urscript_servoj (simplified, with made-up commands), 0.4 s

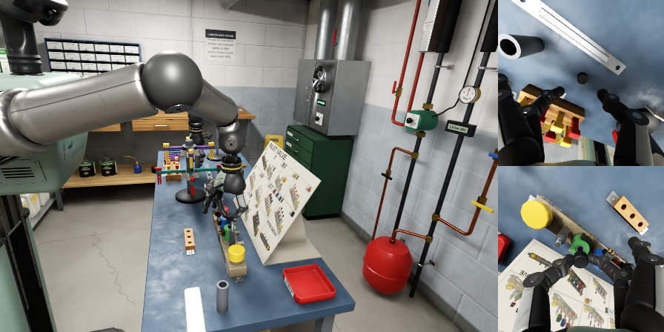R joints 111 21 -118 96 -67 18 32, 545 -99 125, -1 2 -100, -67 74 2, 18, tips 0 -19 144, 23 77 145, 0 16 146, -23 77 145. L joints 115 66 -132 84 -72 12 -138, 503 534 79, 0 -1 -100, 45 -89 0, 51, tips 0 35 145, 23 -103 129, 0 -34 147, -23 -100 131. Torso joints 745. Base. Camera 387 -840 564, 26 90 -35, 96 -26 5
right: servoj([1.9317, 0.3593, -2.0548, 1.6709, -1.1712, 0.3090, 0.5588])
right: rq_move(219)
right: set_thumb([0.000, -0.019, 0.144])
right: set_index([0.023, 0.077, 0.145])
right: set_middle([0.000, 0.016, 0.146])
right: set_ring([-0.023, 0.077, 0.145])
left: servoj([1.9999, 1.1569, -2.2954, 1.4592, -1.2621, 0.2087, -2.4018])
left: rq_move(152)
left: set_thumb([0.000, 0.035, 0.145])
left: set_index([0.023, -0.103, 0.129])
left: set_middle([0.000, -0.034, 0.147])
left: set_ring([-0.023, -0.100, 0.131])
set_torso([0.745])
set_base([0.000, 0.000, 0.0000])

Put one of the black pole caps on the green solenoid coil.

right: servoj([1.9057, 0.3534, -2.0616, 1.6459, -1.1614, 0.3140, 0.5431])
right: rq_move(250)
right: set_thumb([0.000, -0.009, 0.141])
right: set_index([0.023, 0.078, 0.145])
right: set_middle([0.000, -0.001, 0.139])
right: set_ring([-0.023, 0.078, 0.145])
left: servoj([1.9993, 1.1561, -2.2954, 1.4583, -1.2619, 0.2092, -2.4019])
left: rq_move(150)
left: set_middle([0.000, -0.033, 0.147])
left: set_ring([-0.023, -0.103, 0.128])
set_base([0.000, 0.000, 0.0002])
